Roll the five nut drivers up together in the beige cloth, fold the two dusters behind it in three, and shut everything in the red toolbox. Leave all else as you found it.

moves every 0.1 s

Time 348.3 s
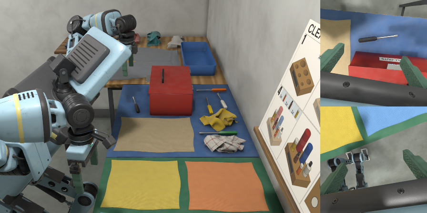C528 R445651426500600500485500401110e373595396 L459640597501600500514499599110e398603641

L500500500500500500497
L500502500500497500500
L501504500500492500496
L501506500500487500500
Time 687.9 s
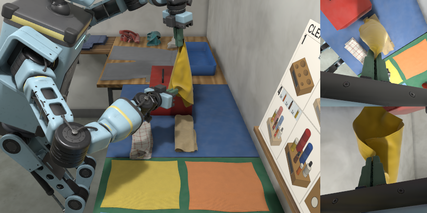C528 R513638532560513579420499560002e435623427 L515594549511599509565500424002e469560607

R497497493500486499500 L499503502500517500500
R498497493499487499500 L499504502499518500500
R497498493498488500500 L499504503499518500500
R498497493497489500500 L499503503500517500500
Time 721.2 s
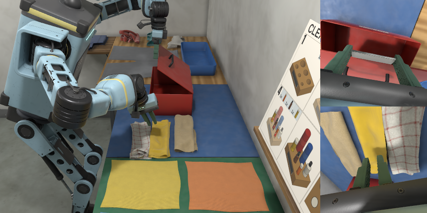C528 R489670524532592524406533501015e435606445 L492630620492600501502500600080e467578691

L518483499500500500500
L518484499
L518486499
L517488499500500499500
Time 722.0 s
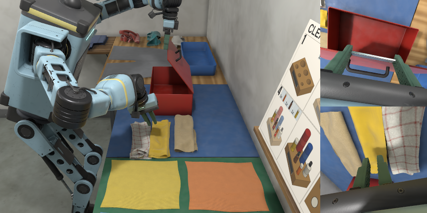C528 R489670524532592524406533501015e435605445 L504618620489599501502500600080e470574684

L507498499e500495498
hold
hold
hold
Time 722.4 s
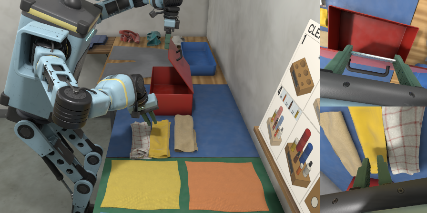C528 R489670524532592524406533501015e435606445 L505617620489599501502500600080e470573683

L506497499
L511494499
L515491499
L517491498
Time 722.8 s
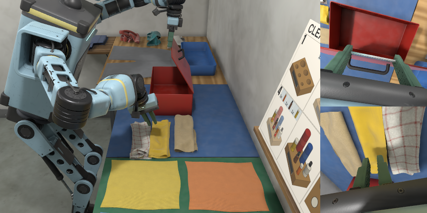C528 R489670524532592524406533501015e435606445 L509614620489599501502500600080e471572681

L519491498
L521491498500500497500
L523491498
L524492498500500497500
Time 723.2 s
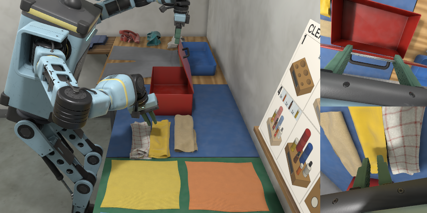C528 R489670524532592524406533501015e435606445 L516611619490600501502500600080e473571676

L523493498500500497500
L523494498500500497500
L523495498500500497500
L524496498500500497500
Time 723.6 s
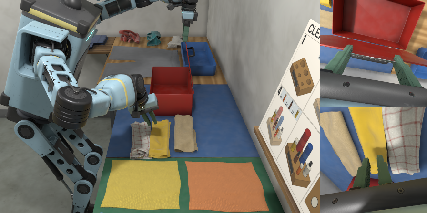C528 R489670524532592524406533501015e435606445 L526608619492600500502500600080e475570670

L524497498500500497500
L523498498500500497500
L522498498500500497500
L520499498500500497500
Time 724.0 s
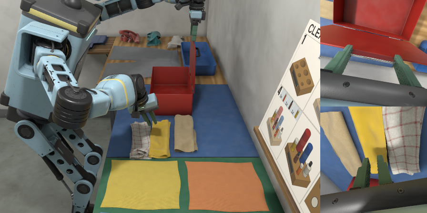C528 R489670524532592524406533501015e435606445 L536608619495600500502500600080e477570662

L518500498500500496500
L516500498500500496500
L514500499500500496500
L512500499500500496500
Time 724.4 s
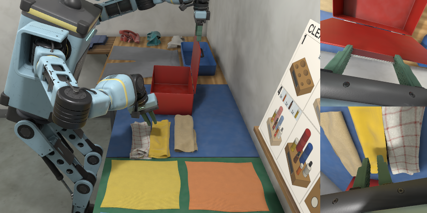C528 R489670524532592524406533501015e435606445 L541608619498600500503500600080e478571657

hold
L504500499
hold
hold
L500500499
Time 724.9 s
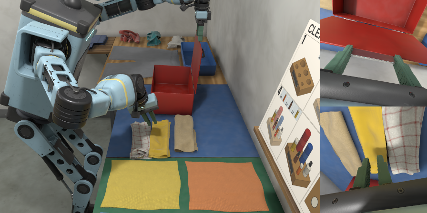C528 R489670524532592524406533501015e435606445 L543608619500600500503500600080e478571656

L498500499500500500500
L496500499
L494499499500500501500
L494499499500500502500
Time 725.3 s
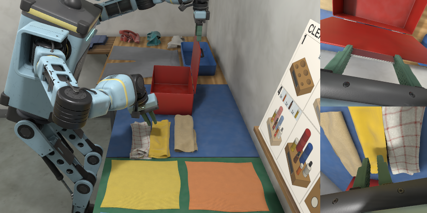C528 R489670524532592524406533501015e435606445 L541608619500600500503500600080e478571659

L495499499
L496500499500500502500
L496500499
L497500499
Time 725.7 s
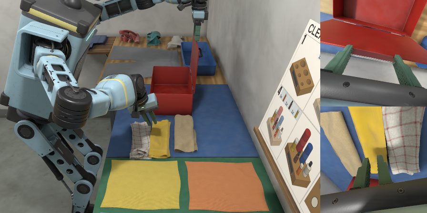C528 R489670524532592524406533501015e435606445 L539608619498600500503500600080e478571660

L498500499
hold
L500500499500500501500
hold
hold
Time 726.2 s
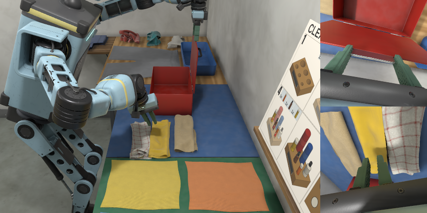C528 R489670524532592524406533501015e435606445 L538608619498600500503500600080e477570660

L500500499500500501507
hold
L500500499500500500510
L500500499500500500504
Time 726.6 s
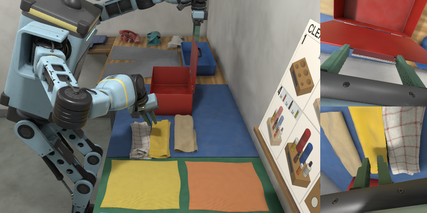C528 R489670524532592524406533501015e435606445 L538607619497600500503500600090e478570660

L500500500
L500499500500500500506
L500497500500500500514
L500494500
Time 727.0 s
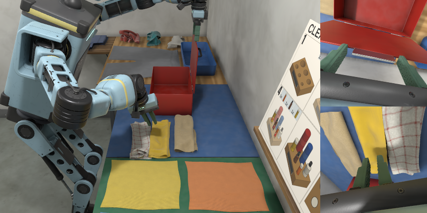C528 R489670524532592524406533501015e435606445 L538607619497600500503500600098e478570660

L500495500
hold
hold
R505500500500500500507 L497490500
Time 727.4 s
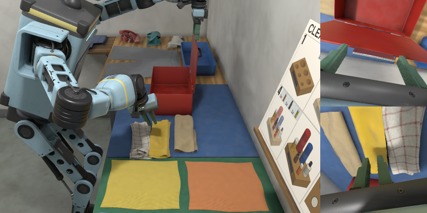C528 R489670524532592524406533501015e435606445 L538605619497600500503500600098e477570659

R509500500500500500514 L492481499500499500503e495487502
R511500497499500501500 L485482493500494500500
R511501495498501503507 L481491486500488500500
R511501494497501503500 L479499481500484500500
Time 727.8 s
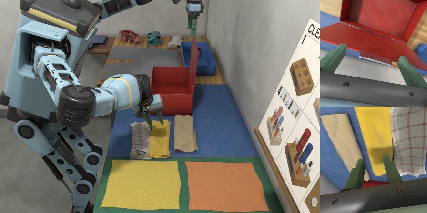C528 R493670523530593522405531501036e437605447 L533599615498600500494500600101e476565661

R510500493497501503506 L480502479500482500500
R508500492497501504500 L480505479500481500500
R508500493497501504506 L480506479501482499500
R508501493497501503500 L480507479501482500500
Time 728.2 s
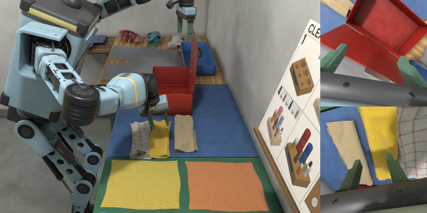C528 R497670520525595518403525501048e440605448 L523602605499600500464499593101e475564662

R508501493497501503506 L481507478500482500500
R508501493497501504500 L483508478500481500500
R509501494497501504506 L485509478500481500500
R509502494497501504500 L488510477500482500500e500496490
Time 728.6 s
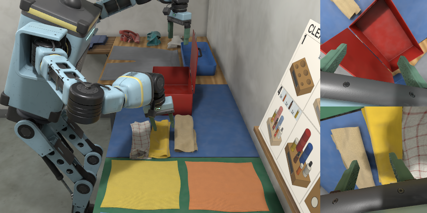C528 R500671517520597514402520502060e443604450 L517605597499600500443499582101e475564660

R510502495497501503507 L490512477500482500500
R510502495497501503500 L492512477500482499500
R511503495497501504507 L493514476500482500500
R512503495497501504500 L496515476500482500500
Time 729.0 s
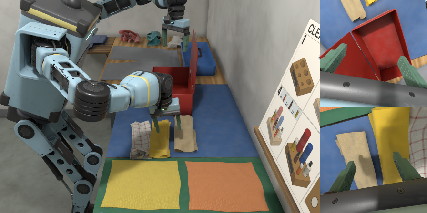C528 R505672515514599509401514503074e447605453 L513611586499600500421500561101e476564654

R512503496497501504506 L498517475500482500500
R512503497497501504500 L500518475500482500500
R512503497497501504508 L502519474500482500500
R513504497497500504500 L504520475500482500500
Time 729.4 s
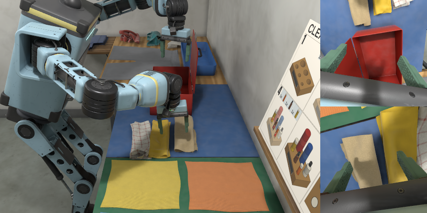C528 R510673513508600505400508503088e452605457 L513619575499600500407499538101e478566644

R513505497498500504506 L506522475500482499500
R513505498498501503500 L507525475500482499500
R513506498498501503506 L507529476500482500500
R513507499498500503500 L508532479500483500500
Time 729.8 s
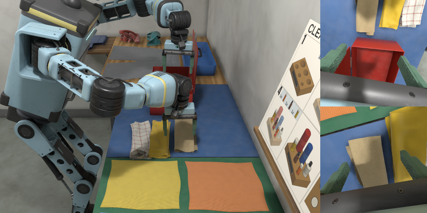C528 R516676512503600502400503504100e457606462 L516630564499600500401499511101e479572632

R512507499498500503504 L509534483500485500500
R510507500 L510537489500488500500
R508508500499500501500 L510538494500490499500
R506509501 L509537498500493499500
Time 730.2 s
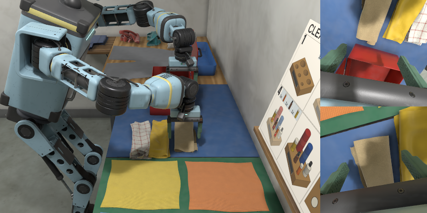C528 R520679512500600500400500504104e460607466 L520646560500600501400500494101e479582624

R505508501499500500503 L509533500500495499500
R504507502500500500500 L509530501499496500500
R504505501 L508526502499497500500
R503504501 L506522502500498500500
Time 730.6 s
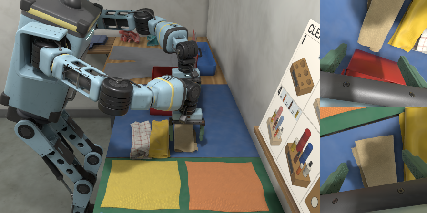C528 R522682513500600500400500504107e462609468 L524658561500600500401500488101e479590622

R502503501 L504517501500498500500
R501502500 L503509500
hold
hold
hold
